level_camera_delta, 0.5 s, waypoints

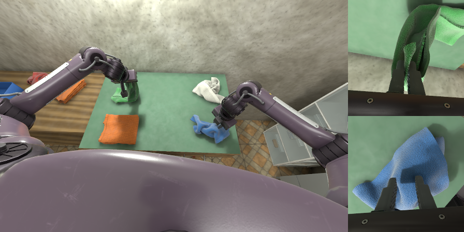R 234 635 287, 1 100 8, 52 6 -85, 28. L -234 535 496, -2 85 52, -100 3 -9, 5. Base. Head 10 62. Camera 727, 0 88 47, 100 0 0

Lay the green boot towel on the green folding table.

R500500500 L617596478476444464495 B500500500
